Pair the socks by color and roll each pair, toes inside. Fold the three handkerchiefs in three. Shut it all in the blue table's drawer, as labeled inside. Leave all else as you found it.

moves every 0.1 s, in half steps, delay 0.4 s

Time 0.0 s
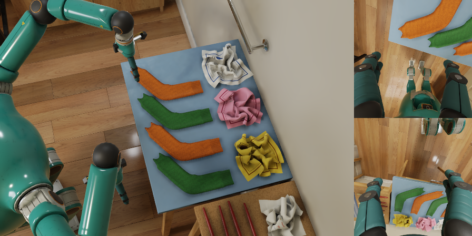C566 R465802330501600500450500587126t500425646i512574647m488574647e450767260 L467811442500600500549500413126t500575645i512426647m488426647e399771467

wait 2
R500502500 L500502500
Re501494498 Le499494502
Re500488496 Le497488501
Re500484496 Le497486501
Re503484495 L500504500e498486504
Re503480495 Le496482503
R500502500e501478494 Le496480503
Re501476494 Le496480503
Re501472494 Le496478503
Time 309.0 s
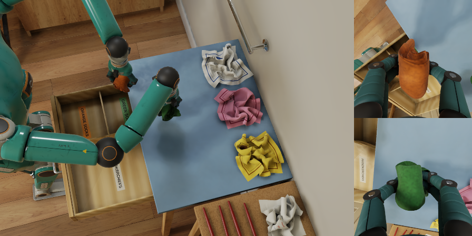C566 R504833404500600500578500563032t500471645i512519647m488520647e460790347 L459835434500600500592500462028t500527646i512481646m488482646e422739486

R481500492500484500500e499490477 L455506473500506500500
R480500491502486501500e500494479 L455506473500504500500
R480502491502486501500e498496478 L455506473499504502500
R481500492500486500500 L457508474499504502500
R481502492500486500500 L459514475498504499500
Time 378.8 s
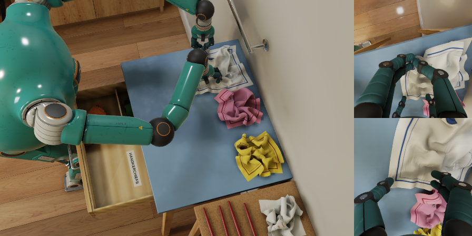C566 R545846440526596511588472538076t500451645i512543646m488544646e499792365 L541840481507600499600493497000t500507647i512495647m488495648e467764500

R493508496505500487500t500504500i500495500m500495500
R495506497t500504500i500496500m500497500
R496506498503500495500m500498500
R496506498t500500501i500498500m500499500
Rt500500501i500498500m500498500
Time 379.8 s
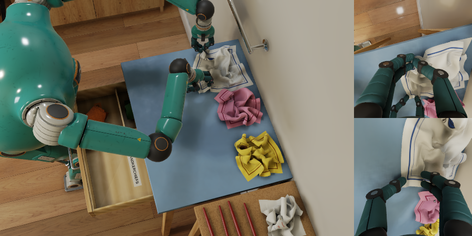C566 R541847439544588519581452534029t500478644i512524646m488524646e497796355 L541840481507600499600493497000t500507647i512495647m488495648e467764500

Rt500494502
Rt500494502
R498506499496500511500t500493502
R495510497489500524500
R493510496486500529500
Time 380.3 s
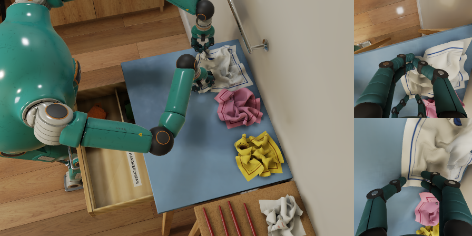C566 R542847439534593515585463537030t500477645i512524647m488524647e498794359 L541840481507600499600493497000t500507647i512495647m488495648e467764500

R493512496486500529500t500492502
R493512496487500527500
R490512497487500527500
R493510496490500522500t500493501
R495510497492500514500
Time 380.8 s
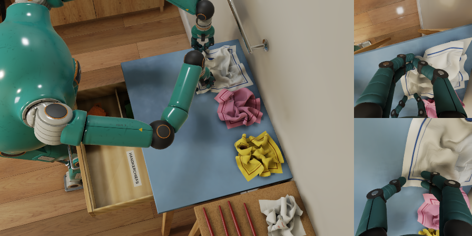C566 R540848438516598507591483539031t500476645i512524647m488524647e499792366 L541840481507600499600493497000t500507647i512495647m488495648e467764500

R496508498495500509500
hold
Rt500498500i500499500
Rt500505499i500497500m500497500
Rt500510498i500494499m500495499
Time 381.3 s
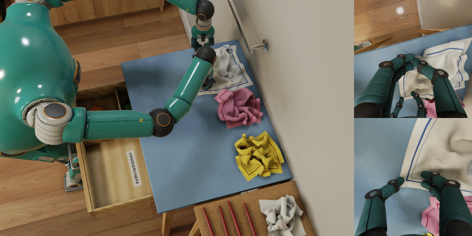C566 R538849437499600500592502539036t500471646i512524647m488524646e499790375 L541840481507600499600493497000t500507647i512495647m488495648e467764500

Rt500511497i500494498m500494498
Rt500508498i500495499m500495499
Rt500503499
Rt500499501i500500501m500500501
hold
hold
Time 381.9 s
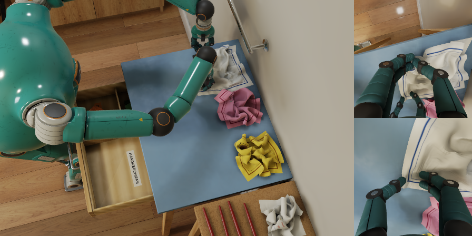C566 R538850437498600499592502539024t500479644i512519645m488520645e499790375 L541840481507600499600493497000t500507647i512495647m488495648e467764500

R497504501t500503499i500498500m500498500
R496504500499498502500t500506498i500496499m500496499
R495504497
R493504496i500497500m500497500
R492502498t500502500i500498500m500498500
R494502499t500502500i500498500m500498500
R495502497i500498500m500498500
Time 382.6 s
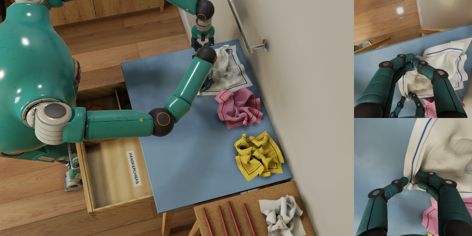C566 R538850437498600499592502539016t500483643i512516645m488516645e499791374 L541840481507600499600493497000t500507647i512495647m488495648e467764500

R495502497t500502500i500498500m500498500
R493502496i500498500
R493502496t500502500m500498500
R495502497501500498500i500498500
R494502499502500496500t500502500m500498500
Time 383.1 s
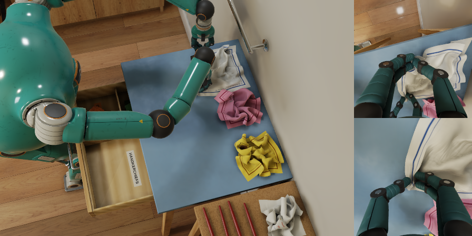C566 R536850436498600499592502540007t500487642i512511644m488512644e499791373 L541840481507600499600493497000t500507647i512495647m488495648e467764500

Ri500498500
R496500498t500501500m500498500
Rt500501500i500498500
Rt500501500m500498500
Rt500501500
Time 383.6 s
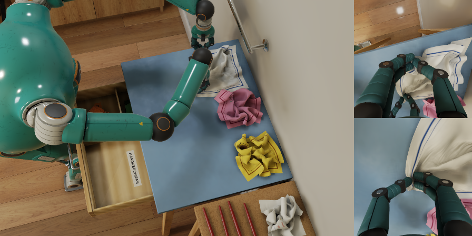C566 R534850435500600500592501540002t500490642i512509644m488509644e499792370 L541840481507600499600493497000t500507647i512495647m488495648e467764500

Rt500501500i500498500
Rm500499500
Rt500502500m500498500
hold
Ri500498500
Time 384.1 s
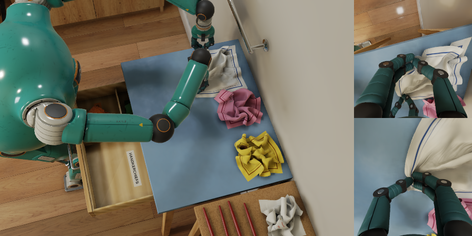C566 R534850435499600500592501540000t500492642i512507644m488507644e499792370 L541840481507600499600493497000t500507647i512495647m488495648e467764500

Rt500502500m500498500
hold
Rt500503499i500498499m500497499
R500498500i500497499m500497499
R500494500
R500484500
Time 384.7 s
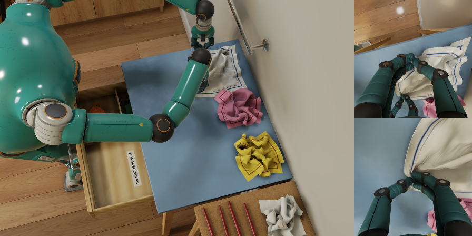C566 R534850435500600500592500540000t500493643i512506645m488506645e499792370 L541840481507600499600493497000t500507647i512495647m488495648e467764500

R500476500
R500474500t500503499
R500478500
R500484500
R500490500
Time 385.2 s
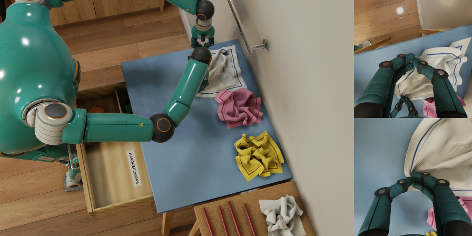C566 R534848435500600500592500540000t500493643i512505645m488506645e499791370 L541840481507600499600493497000t500507647i512495647m488495648e467764500

R500494500m500497499
hold
hold
R499492497501500498500e502490492 L494494499501498498500
R500482496502500496500 L487486499
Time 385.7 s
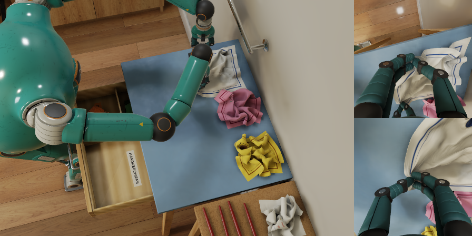C566 R534843435499600500592501540000t500493643i512505645m488506645e499789370 L541840481507600499600493497000t500507647i512495647m488495648e467764500

R498470495503500495500 L477474501500496496500
R495462493504500493500 L470468502500494496500
R494454490503500490500 L466460500500492496500
R494452490503500490500 L464460499500492496500
R493452492505500491500 L464460499499494493500
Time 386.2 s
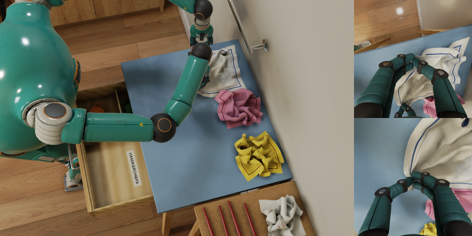C566 R534839434502600501592498540000t500493643i512505645m488506645e500786367 L538838481508600500600492498000t500507647i512495647m488495648e465759504

R490454492505502491500 L467458498499494493500
R489454494503502490500 L467456498499494493500
R488452493504502489500 L468456496500494491500e471448516
R486454492504502489500 L468458496501494489500e469450515
R484454491506502489500 L469456494501494489500
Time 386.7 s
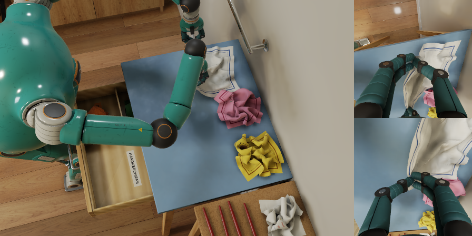C566 R532826432511599505591488539000t500493643i512505645m488506645e501782361 L528827481515599501599485505000t500507647i512495647m488495648e458745514

R484454491506502489500 L469456494500494491500
R483454493504502489500 L471454495502496492500
R483456493503502490500 L471454495503496490500
R483454493503500490500 L472454496501494489500
R484454491504500489500e499474481 L473454495501494489500
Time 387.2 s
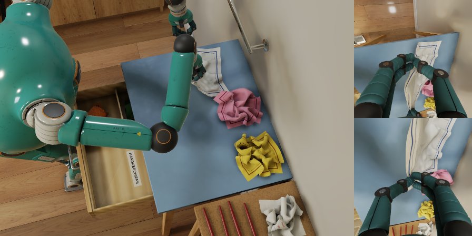C566 R529813431522597509590476536000t500493643i512505645m488506645e501777355 L520815480524597502596476511000t500507647i512495647m488495648e449733519

R486456492506502489500e498470483 L475452495501494489500
R486456492506502489500e497464485 L475452495501496489500
R485454494504502489500e496456486 L478452495502498488500
R483454493504502489500e495462488 L478452495502498488500e472490519
R482454495504502489500e496470491 L480450496502498488500e475502525
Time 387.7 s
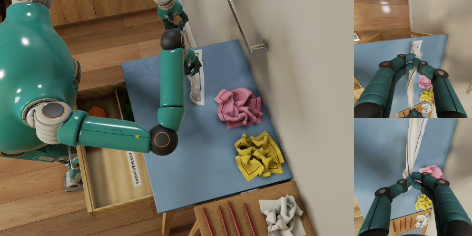C566 R525801429532594513587465534000t500493643i512505645m488506645e500770351 L512802479533594505593466515000t500507647i512495647m488495648e440724522

R482456495504502489500e494464490 L481452497502498488500e476504523
R484458496503502490500e492456489 L481452497502498488500e479502518
R485460494503502490500e491462491 L484454496502498488500e482502515
R487466495504502493500 L486460497503498490500e485498510
R491476495503502495500 L490474497501498494500e492500507
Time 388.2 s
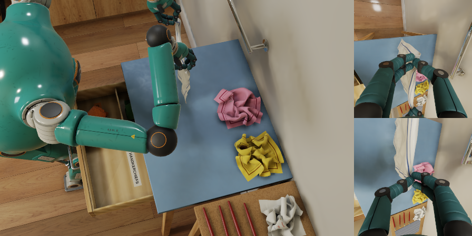C566 R520788427543589516583454531000t500493643i512505645m488506645e499760348 L506789478544589508588455516000t500507647i512495647m488495648e432721527

R495482497503502495500 L496480498500498496500e494502506
R498492499 L498490499
R500498500
hold
hold
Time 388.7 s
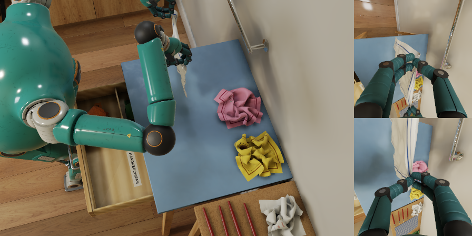C566 R517780426550585518580447528000t500493643i512505645m488506645e498754346 L503780477552585510583447517000t500507647i512495647m488495648e428721530

hold
hold
hold
hold
hold
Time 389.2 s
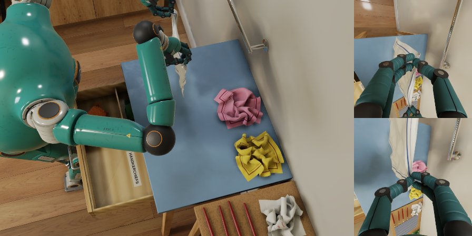C566 R517779426550585518580447528000t500493643i512505645m488506645e498754346 L503779477551585510583448517000t500507647i512495647m488495648e428721530

hold
hold
hold
hold
hold
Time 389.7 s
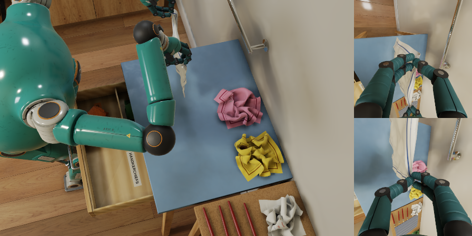C566 R517779426550585518580447528000t500493643i512505645m488506645e498754346 L503779477551585510583448517000t500507647i512495647m488495648e428721530

hold
B499499500
B499496500
B498492500
B497487500
B496483500
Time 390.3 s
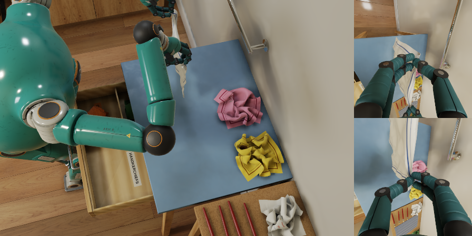C566 R517779426550585518580447528000t500493643i512505645m488506645e498754346 L503779477551585510583448517000t500507647i512495647m488495648e428721530

B496479500
B495476500
B494473500
B494470500
B493468500
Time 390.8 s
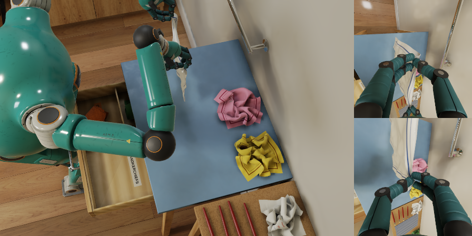C566 R517779420550585518580447528000t500493643i512505645m488506645e498754338 L503779471551585510583448517000t500507647i512495647m488495648e429721522

B493466500
B492464500
L500500500 B492463500
B492462500
B492462499
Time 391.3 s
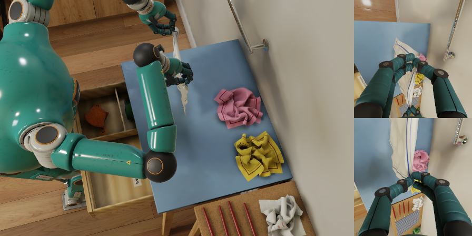C566 R519779404550585518580447528000t500493643i512505645m488506645e499754321 L505779454551585510583448517000t500507647i512495647m488495648e430721505

B492462499
B492463500
B492464500
B493466500
B493468500
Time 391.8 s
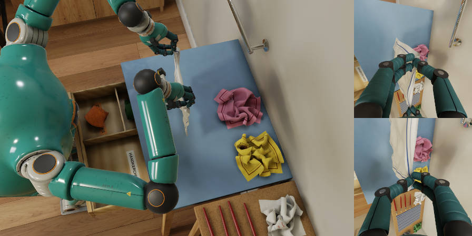C566 R520779382550585518580447527000t500493643i512505645m488506645e500754300 L506779433551585510583448517000t500507647i512495647m488495648e431721484

B494470500
B494473500
B495476500
B496480500
B497483500
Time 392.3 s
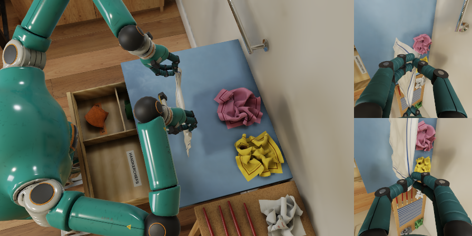C566 R521779363550585518580447527000t500493643i512505645m488506645e501754281 L507779414551585510584448517000t500507647i512495647m488495648e432721466

B497487500
B498491500
hold
hold
hold
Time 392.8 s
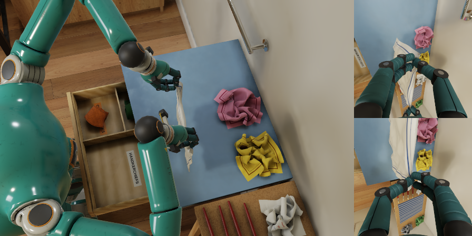C566 R522779352550585518580447527000t500493643i512505645m488506645e502754272 L508779403551585510583448517000t500507647i512495647m488495648e433721456

hold
hold
hold
hold
hold
